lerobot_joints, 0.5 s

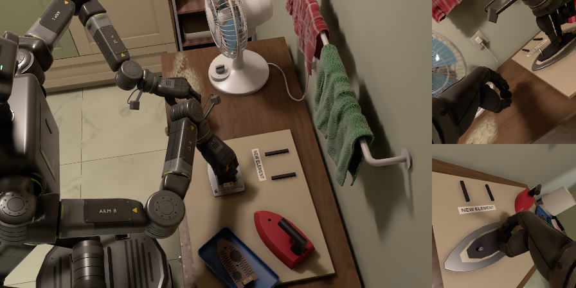R joints 73 5 -81 80 36 -112 116, 519 -13 52, 1 0 -100, 65 -76 0, 21, tips 15 29 124, 23 64 125, 6 65 124, -10 42 58, -21 40 53. L joints 96 65 -123 130 2 -50 95, 455 215 72, 36 -8 -93, -90 21 -37, 20, tips 15 -29 124, 23 -62 126, 6 -65 126, -10 -41 64, -21 -39 58. Torso joints 285. Camera 422 -836 1343, 6 58 -82, 98 -19 -6
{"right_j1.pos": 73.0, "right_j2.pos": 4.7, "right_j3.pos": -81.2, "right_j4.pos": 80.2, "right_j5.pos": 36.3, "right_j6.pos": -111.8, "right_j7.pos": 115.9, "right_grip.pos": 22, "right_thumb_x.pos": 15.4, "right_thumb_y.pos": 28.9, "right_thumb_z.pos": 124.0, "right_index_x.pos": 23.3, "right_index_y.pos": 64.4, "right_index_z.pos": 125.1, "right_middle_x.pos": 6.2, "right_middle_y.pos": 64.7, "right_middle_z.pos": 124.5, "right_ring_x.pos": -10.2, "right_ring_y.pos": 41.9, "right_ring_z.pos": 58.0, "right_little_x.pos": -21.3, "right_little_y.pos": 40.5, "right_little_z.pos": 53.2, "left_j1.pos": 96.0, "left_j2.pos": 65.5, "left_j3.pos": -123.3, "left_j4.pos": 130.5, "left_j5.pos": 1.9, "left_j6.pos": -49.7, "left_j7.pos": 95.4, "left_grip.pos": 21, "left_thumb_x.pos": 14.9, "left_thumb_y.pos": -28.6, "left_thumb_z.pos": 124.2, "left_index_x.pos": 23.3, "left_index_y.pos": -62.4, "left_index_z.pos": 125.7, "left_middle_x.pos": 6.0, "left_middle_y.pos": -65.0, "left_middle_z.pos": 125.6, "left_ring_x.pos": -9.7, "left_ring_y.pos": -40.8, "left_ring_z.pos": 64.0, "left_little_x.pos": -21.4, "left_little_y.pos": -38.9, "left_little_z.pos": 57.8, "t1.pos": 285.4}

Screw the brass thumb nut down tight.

{"right_j1.pos": 75.9, "right_j2.pos": 7.2, "right_j3.pos": -85.6, "right_j4.pos": 83.5, "right_j5.pos": 39.5, "right_j6.pos": -106.8, "right_j7.pos": 113.1, "right_grip.pos": 23, "right_thumb_x.pos": 15.6, "right_thumb_y.pos": 27.8, "right_thumb_z.pos": 124.0, "right_index_x.pos": 23.4, "right_index_y.pos": 65.5, "right_index_z.pos": 125.1, "right_middle_x.pos": 6.2, "right_middle_y.pos": 65.6, "right_middle_z.pos": 124.5, "right_ring_x.pos": -10.6, "right_ring_y.pos": 41.5, "right_ring_z.pos": 58.2, "right_little_x.pos": -20.8, "right_little_y.pos": 40.4, "right_little_z.pos": 53.3, "left_j1.pos": 95.8, "left_j2.pos": 65.4, "left_j3.pos": -123.3, "left_j4.pos": 130.4, "left_j5.pos": 1.7, "left_j6.pos": -49.7, "left_j7.pos": 95.6, "left_grip.pos": 17, "left_thumb_x.pos": 15.0, "left_thumb_y.pos": -31.4, "left_thumb_z.pos": 123.6, "left_index_x.pos": 23.0, "left_index_y.pos": -61.3, "left_index_z.pos": 125.4, "left_middle_x.pos": 6.0, "left_middle_y.pos": -62.9, "left_middle_z.pos": 124.8, "left_ring_x.pos": -9.8, "left_ring_y.pos": -40.9, "left_ring_z.pos": 64.1, "left_little_x.pos": -21.1, "left_little_y.pos": -38.9, "left_little_z.pos": 57.9, "t1.pos": 286.4}
